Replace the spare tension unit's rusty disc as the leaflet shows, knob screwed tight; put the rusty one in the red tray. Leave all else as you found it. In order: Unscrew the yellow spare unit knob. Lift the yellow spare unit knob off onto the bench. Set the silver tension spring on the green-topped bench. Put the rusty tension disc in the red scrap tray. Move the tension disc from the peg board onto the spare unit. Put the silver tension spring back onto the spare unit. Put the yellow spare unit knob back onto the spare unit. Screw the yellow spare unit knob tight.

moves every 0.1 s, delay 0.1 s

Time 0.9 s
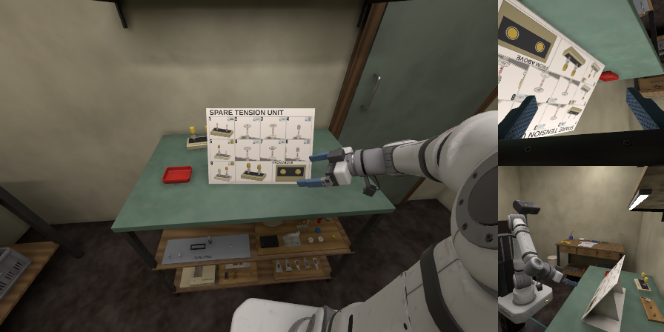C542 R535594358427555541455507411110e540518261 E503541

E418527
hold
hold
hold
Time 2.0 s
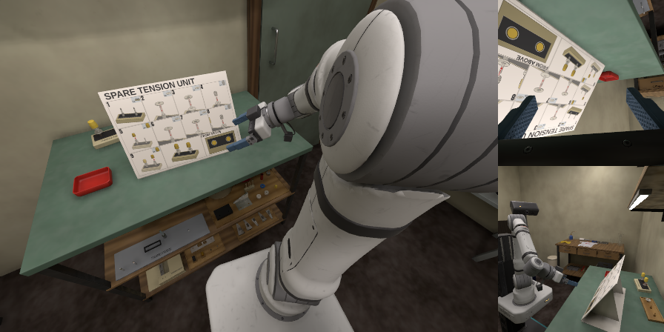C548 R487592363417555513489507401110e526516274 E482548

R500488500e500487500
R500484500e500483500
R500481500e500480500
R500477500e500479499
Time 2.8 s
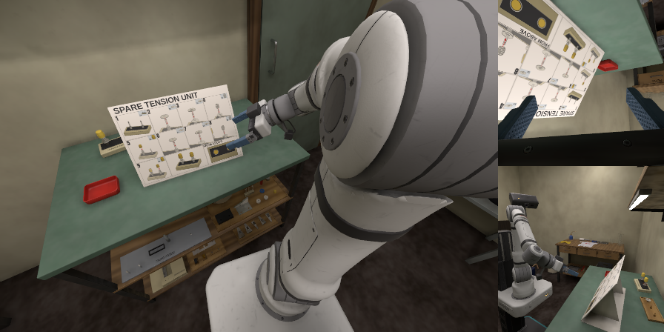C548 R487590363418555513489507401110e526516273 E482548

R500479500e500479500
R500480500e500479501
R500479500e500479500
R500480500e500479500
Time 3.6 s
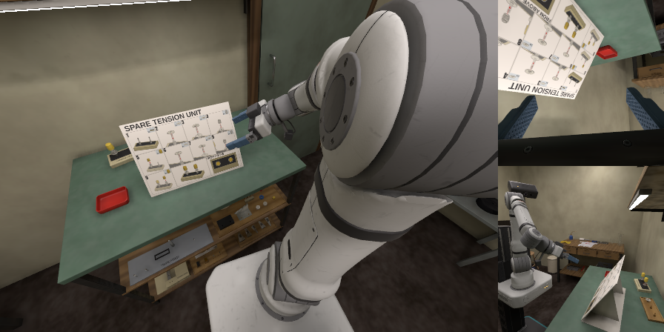C548 R487590363417555513489507401110e525516273 E482548

R500479500e500479500
R500480500e500479500
R500479500e500479500
R500478500e500479500
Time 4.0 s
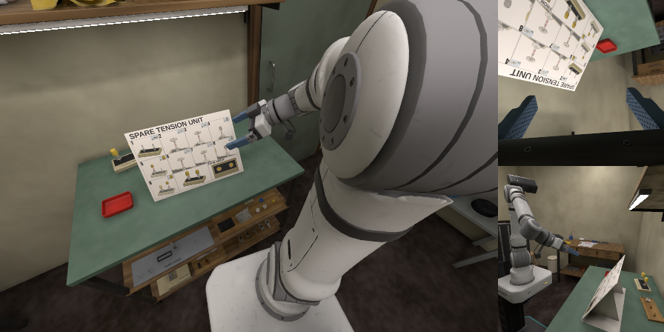C548 R487590363418555513489508401110e525516273 E482548

R500478500e500479500
R500479500e500479500
R500480500e500479500
R500480500e500479500
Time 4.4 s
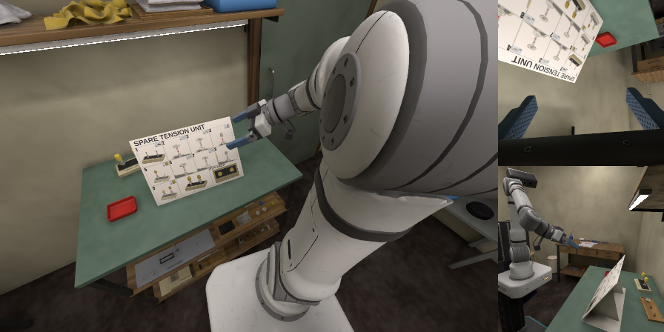C548 R487590363417555513489507401110e525516273 E482548

R500480500e500479500
R500479500e500479500
R500479500e500479500
R500479500e500479500
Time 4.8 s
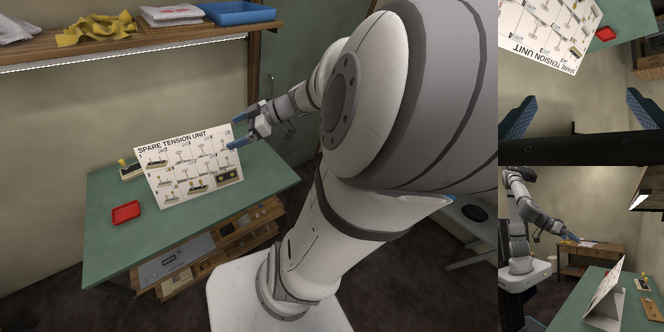C548 R487590363417555513489507401110e525516273 E482548

R500482500e500479501
R500486500e500479503
R500490500e500485502
R500495500e500493501
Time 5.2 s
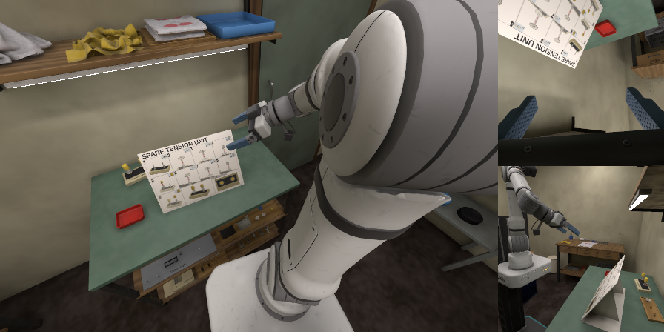C548 R487591363417555513489508401110e526516273 E482548

hold
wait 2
B500500503
B500500508
B500500516
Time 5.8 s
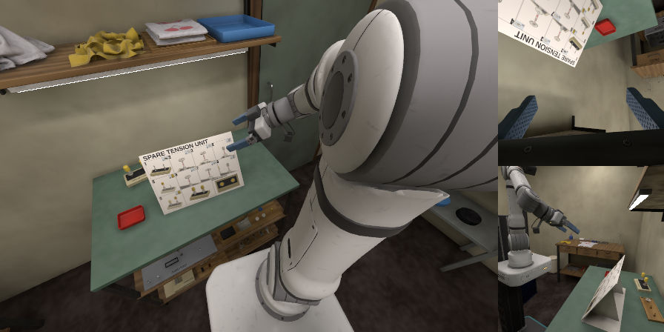C548 R487592363417555513489507401110e526516274 E482548

B500500525
B500500533
B500500542
B500500550
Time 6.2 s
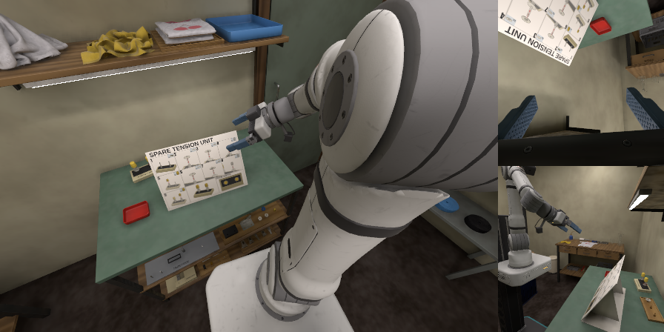C548 R487592363417555513489507401110e526516274 E482548

R499499499 B500500558
B501501565
B501501573
B500501580
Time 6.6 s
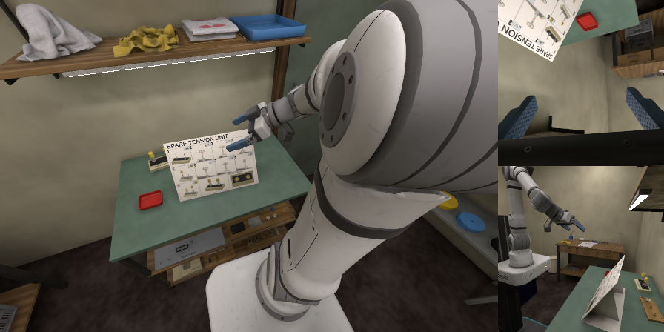C548 R487592363417555513489508401110e526516274 E482548

R500500500 B500501587
R500500499 B500502593
B501502598
B500501602
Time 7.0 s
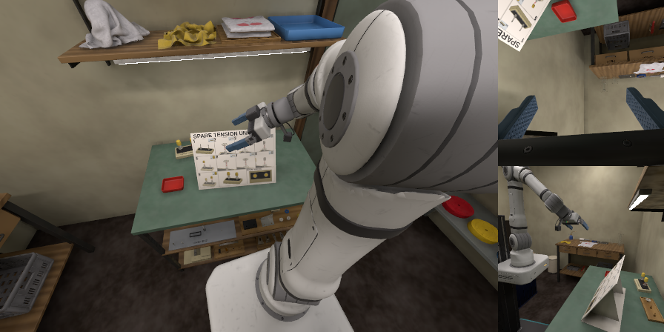C548 R486592363417555513489507401110e526516274 E482548

B500501605
B501503610
R496501501 B501502614
R498501501500499500500 B497499616
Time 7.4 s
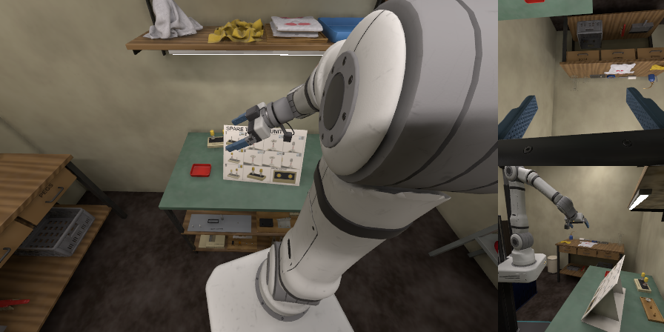C548 R487592363418555513489507401110e527516273 E482548

B499503616
B503508609
B500503607
B498499608
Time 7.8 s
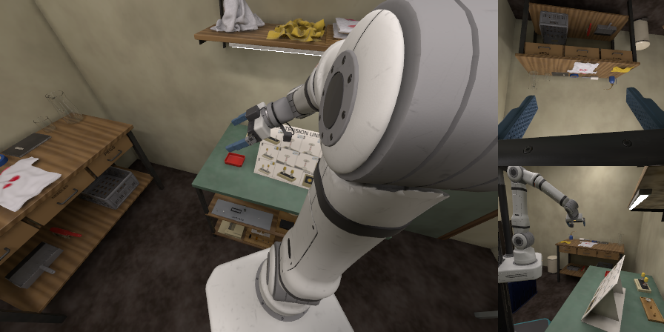C549 R487593362418556512490507401110e529515272 E482548

B501506604
B501507603
B499501599
B501504604
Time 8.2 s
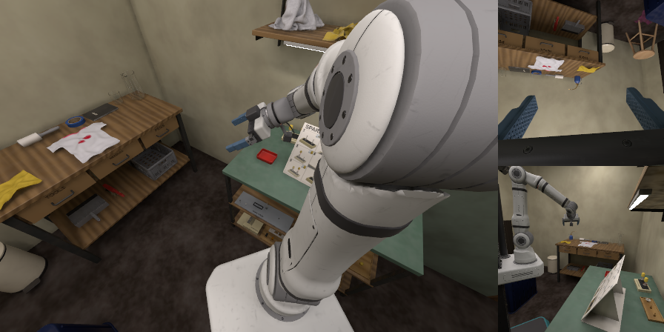C549 R487593362418556512490507401110e529515273 E482548

B504509597
B500504590
B498501592
B501507586
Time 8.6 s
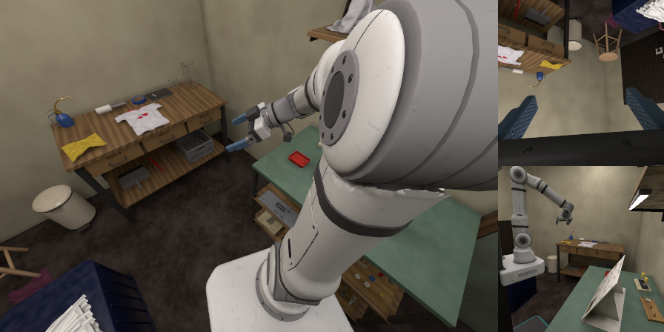C548 R486592363417555512490507401110e526516274 E482548

B500508583
B497503577
B498506578
B499510569
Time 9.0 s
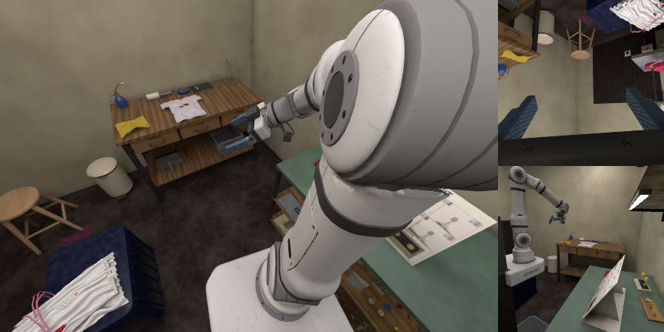C548 R486591363417554512490508401110e524516275 E482548

B497507564
R503499500 B497506563
B499509558
B497509552
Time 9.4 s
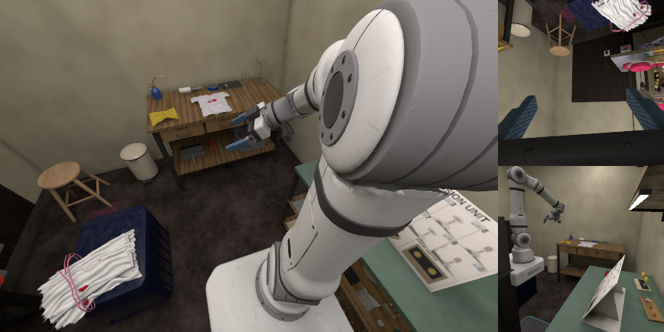C548 R486591363417554512490508401110e524516275 E482548

R497501501 B496508548
B498509545
R501500500500501500500 B499510538
B498509531
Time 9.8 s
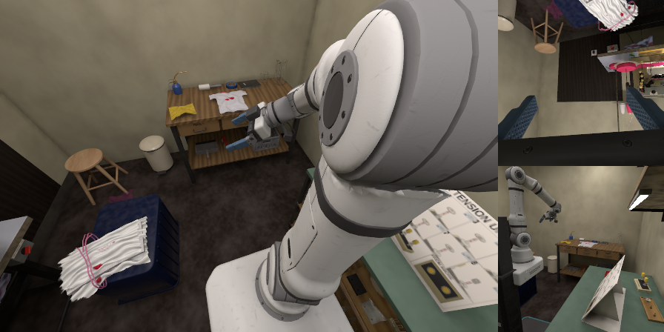C548 R486591363417555513490508401110e525516274 E482548

B499509524
B500509516
R499500501
hold
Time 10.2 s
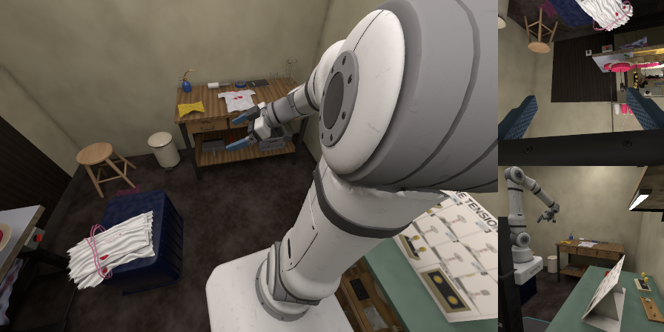C548 R487592363417555513489508401110e526516274 E482548

hold
hold
hold
hold
